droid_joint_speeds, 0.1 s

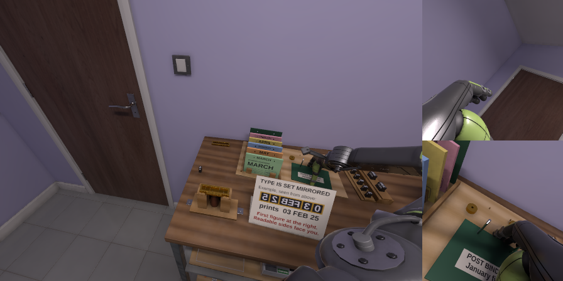R joints 51 106 -90 93 -129 28 -98, 286 -693 21, 7 2 -100, 54 -84 2, 96, tips 12 -14 122, 22 105 124, 4 108 124, -12 107 121, -28 101 104. L joints 20 37 58 140 69 -70 78, 340 377 493, 75 -65 12, -57 -73 -38, 96, tips 15 12 123, 21 -106 124, 4 -106 125, -13 -107 122, -28 -104 102. Torso joints 439. Base. Head -33 36. Camera 93 -49 574, 68 -44 -59, -54 -84 0

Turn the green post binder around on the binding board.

[0.14, -0.11, 0.04, 0.22, -0.32, 0.86, 0.98, 0.06, 0.009, -0.001, 0.004, 0.000, 0.000, 0.000, 0.000, 0.000, 0.000, 0.000, 0.000, 0.000, 0.000, 0.000, 0.000, 0.00, 0.00, 0.00, 0.00, 0.00, 0.00, 0.00, 0.00, 0.000, 0.000, 0.000, 0.000, 0.000, 0.000, 0.000, 0.000, 0.000, 0.000, 0.000, 0.000, 0.000, 0.000, 0.000, 0.000, 0.000, 0.000, 0.00, 0.00, 0.00]
